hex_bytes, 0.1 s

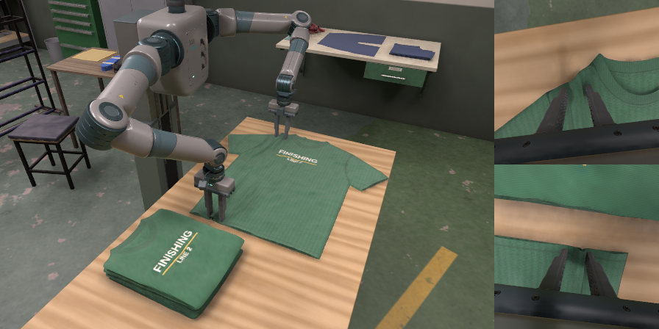R -98 858 926, 0 100 0, -90 0 44, 36. L 171 858 1483, 0 100 0, 90 0 -44, 36. Base. Camera 872, 1 57 82, 100 -1 0

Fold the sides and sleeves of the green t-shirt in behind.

7FF7EC8018158167FFC58800818801800800800C59800800800
